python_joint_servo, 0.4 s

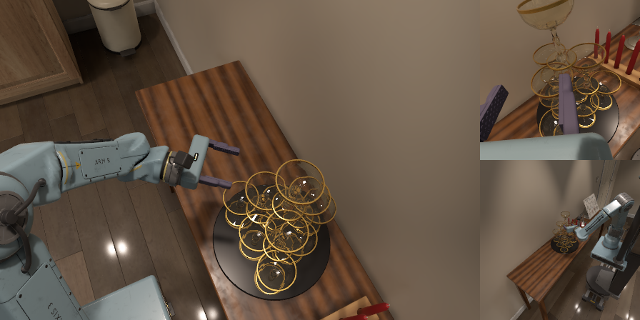R joints -97 29 -41 122 -94 87 -63, 388 258 329, 80 -59 -13, -60 -80 -1, 67. Torso joints 494. Camera 248 -12 980, 25 41 -88, 90 -43 6
arm.servo_j([-1.691, 0.513, -0.715, 2.135, -1.647, 1.510, -1.102])
arm.gripper.move(0.067)
torso.move(0.494)

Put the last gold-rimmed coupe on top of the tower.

arm.servo_j([-1.734, 0.517, -0.704, 2.114, -1.621, 1.566, -1.143])
arm.gripper.move(0.072)
